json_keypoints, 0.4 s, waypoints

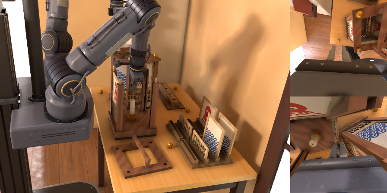R 386 66 165, 1 29 -96, 6 95 29, 7. L 382 384 363, 1 0 -100, 0 -100 0, 20. Base. Camera -10 -1144 756, 32 84 -44, 94 -32 6
{"right": {"points": [385.0, 30.7, 279.7, 385.4, 52.5, 160.9, 387.1, 78.8, 168.9]}, "left": {"points": [381.1, 383.6, 483.4, 381.8, 363.6, 363.3, 381.8, 404.0, 363.4]}, "base": [0.0, 0.0, 0.000]}

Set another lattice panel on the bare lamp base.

{"right": {"points": [383.7, 29.7, 232.1, 385.3, 51.6, 113.3, 387.0, 78.1, 121.5]}, "left": {"points": [381.3, 383.6, 483.3, 382.0, 363.5, 363.3, 381.9, 403.9, 363.3]}, "base": [0.2, 0.0, 0.000]}
